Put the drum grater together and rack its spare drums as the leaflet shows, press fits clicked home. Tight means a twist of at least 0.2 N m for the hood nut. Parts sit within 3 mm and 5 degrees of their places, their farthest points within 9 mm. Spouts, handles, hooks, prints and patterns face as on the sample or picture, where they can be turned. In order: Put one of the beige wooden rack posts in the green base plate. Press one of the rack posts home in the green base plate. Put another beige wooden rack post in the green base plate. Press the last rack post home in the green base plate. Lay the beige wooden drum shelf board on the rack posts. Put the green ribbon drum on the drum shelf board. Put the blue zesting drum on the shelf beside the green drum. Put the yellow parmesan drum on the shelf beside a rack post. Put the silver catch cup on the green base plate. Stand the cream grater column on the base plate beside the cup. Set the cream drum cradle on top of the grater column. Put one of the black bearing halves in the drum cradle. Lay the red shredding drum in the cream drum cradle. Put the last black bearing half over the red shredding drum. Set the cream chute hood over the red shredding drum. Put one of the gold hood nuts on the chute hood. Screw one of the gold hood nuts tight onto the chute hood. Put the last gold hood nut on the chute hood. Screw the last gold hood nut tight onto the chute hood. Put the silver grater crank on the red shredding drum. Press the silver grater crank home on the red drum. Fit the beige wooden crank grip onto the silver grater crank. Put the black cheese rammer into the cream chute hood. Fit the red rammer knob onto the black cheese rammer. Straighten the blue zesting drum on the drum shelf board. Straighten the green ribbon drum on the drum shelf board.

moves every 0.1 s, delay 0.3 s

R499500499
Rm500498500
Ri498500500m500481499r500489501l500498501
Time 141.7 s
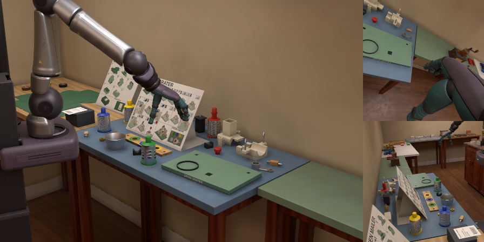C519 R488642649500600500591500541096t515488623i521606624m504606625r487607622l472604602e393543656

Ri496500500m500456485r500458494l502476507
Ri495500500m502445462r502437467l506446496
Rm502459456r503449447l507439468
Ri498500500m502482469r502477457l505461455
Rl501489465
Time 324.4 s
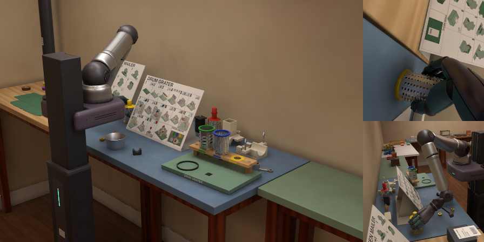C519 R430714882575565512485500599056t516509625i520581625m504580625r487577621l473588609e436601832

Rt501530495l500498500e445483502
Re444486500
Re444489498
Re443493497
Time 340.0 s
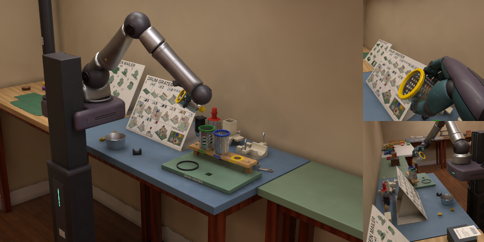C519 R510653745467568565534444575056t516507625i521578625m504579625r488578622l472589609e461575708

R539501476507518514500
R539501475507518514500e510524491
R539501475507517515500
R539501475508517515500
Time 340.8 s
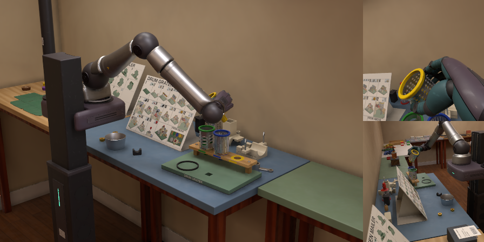C519 R537653729477545587576453544056t515507625i521578625m504579625r488578622l472589609e467592700

R534506479507517515500
R529512482507517515500
R520522487507517515500
R511531492507518515500
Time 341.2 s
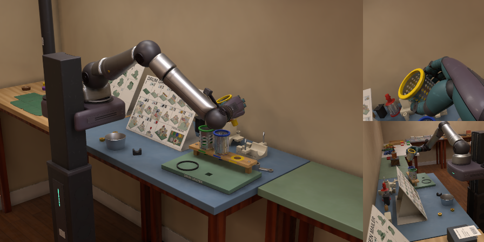C519 R550653721489534593590464524056t515507625i521578625m504579625r488578622l472589609e469598698

R503540496507518515500t500531495i499485498m501489497
R499544499507518515500
R497546500507516514500
R497545501507515513500e502512496
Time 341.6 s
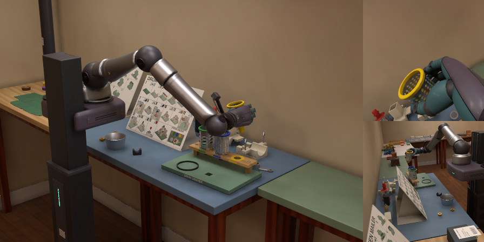C519 R557660717502525597598479503056t515507625i521578625m504579625r488578622l472589609e469601696

R497540501505512510500
R498534501503509507500
R498525501
R499516501
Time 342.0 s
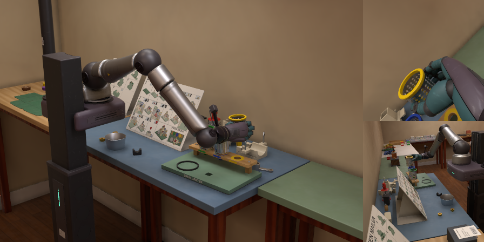C519 R557675716516518597599495484056t515507625i521578625m504579625r488578622l472589609e469605695

R499508500
R499503500
R499500501500500500500
hold
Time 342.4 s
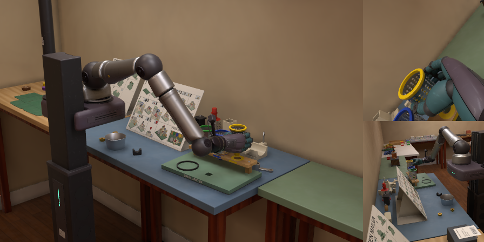C519 R557683716521517596598500478056t515507625i521578625m504579625r488578622l472589609e470608694

R499499501
hold
hold
hold
hold
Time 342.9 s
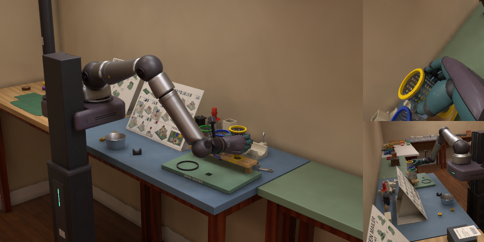C519 R557684716521517596598500478056t515507625i521578625m504579625r488578622l472589609e470609694

R498499501
hold
Rt501531495
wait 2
R500500500
R501501500498500500500
R501504500497500501500
R501505500497500501500
R500506500
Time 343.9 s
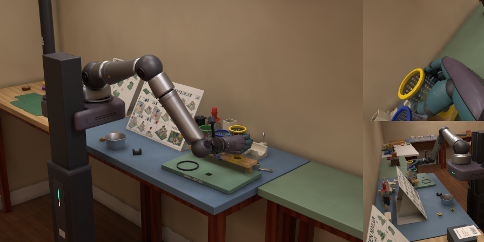C519 R557684716521517596598500478056t515508624i521578625m504579625r488578622l472589609e470609694

R500507500498500500500
R500507501
R499508501
R499499500500500500500
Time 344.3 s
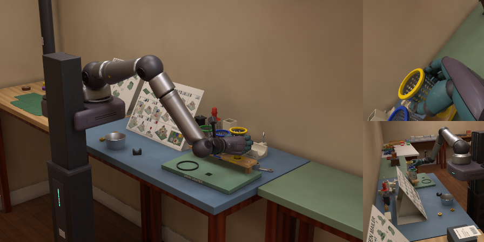C519 R558686716521520596598500478056t516508625i521578625m504579625r488578622l472589609e471609694

R498498500
Rt496530495i499484497r501496499
hold
hold
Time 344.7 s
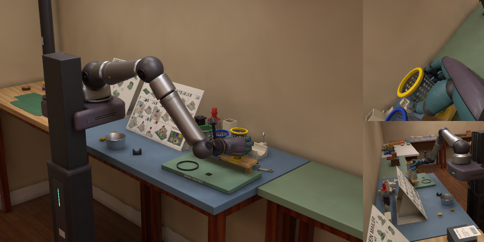C519 R558686716521521595598499478056t518508625i521579626m505579625r488578622l472589609e471610694

hold
hold
R499500500498500500500
R498501499496500500500
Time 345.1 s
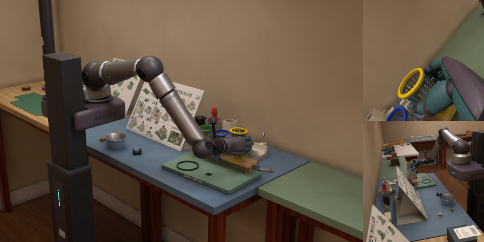C519 R558686716521521596598500478056t517508624i521578625m504579625r489578621l472589609e471609694

R498503499
R498505499497500500500
R498507499497500500500
R498499500499500500500
R498498500t495530495
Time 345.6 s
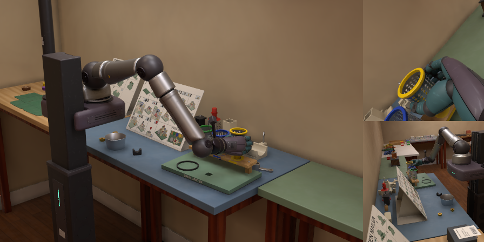C519 R558686716521524595598499478056t518508624i521579625m504579625r489577621l472589609e471608695

hold
hold
hold
hold
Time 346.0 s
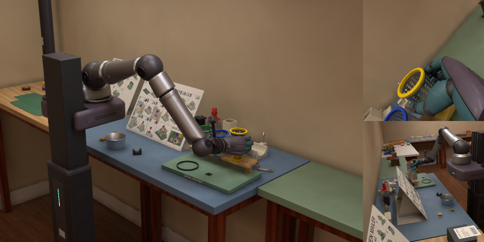C519 R558686716521524595598499478056t518508624i521579625m504579625r489577621l472589609e471608695

R499499500499500499500
R499498500t495531495i500485498r500497500
R499499501499499498500
R499501501
R499505501
R499507501
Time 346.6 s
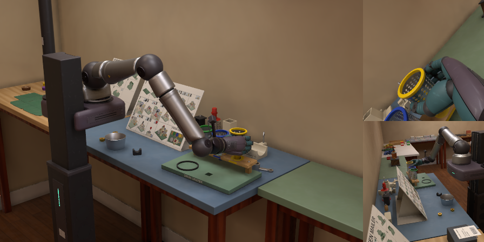C519 R558686716521524595598498478056t516508624i521579625m504579625r489577621l472589609e470608695

R499509501
R499499501
hold
hold
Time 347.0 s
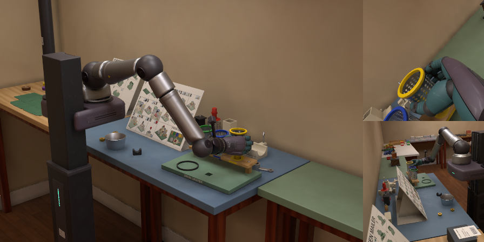C519 R558686716521524595598497479056t517508624i521579625m505579625r489577621l472589609e471609694

hold
hold
hold
hold
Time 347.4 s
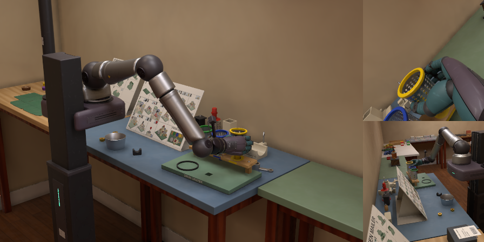C519 R558686716521525595598497479056t516508624i521579625m504579625r489577621l472589609e471608694

hold
hold
hold
R499499501
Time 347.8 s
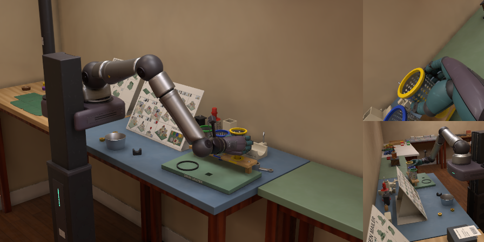C519 R558686716521525595598497479056t516508624i521579625m504579625r489578622l472589609e471608695

R499498501
R500498502
R500498503
R501499503t499530495r500496499
R500499502
hold
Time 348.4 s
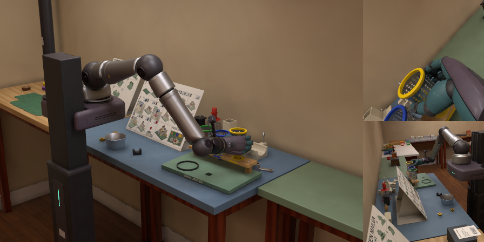C519 R558686716521525595598497479056t514508624i521579625m504579625r489578622l472589609e470608695

hold
R499499501500500499500t501531496
R499501501
R498503501
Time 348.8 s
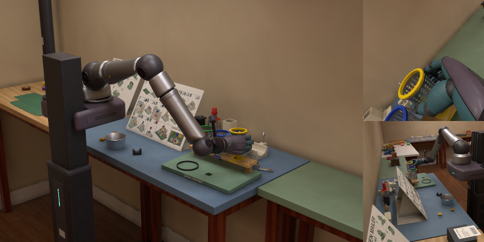C519 R558686717521525595598497479056t514508624i521578626m504579625r488578621l472589609e471608695

R498505500
R498507500t502531495
R499499501
hold
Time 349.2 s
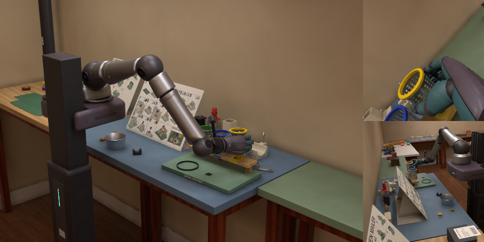C519 R558686717521524595598496479056t514508625i521578626m505579625r488578621l472589609e471609694

R499498501
hold
hold
hold
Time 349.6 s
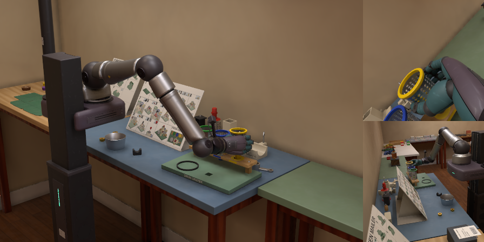C519 R558686717521524595598496479056t515508625i521579626m505579625r488578621l472589609e471608694

R499497500
R499496500
R499496500503501501500
R499497500506501501500
R499498500506501501500
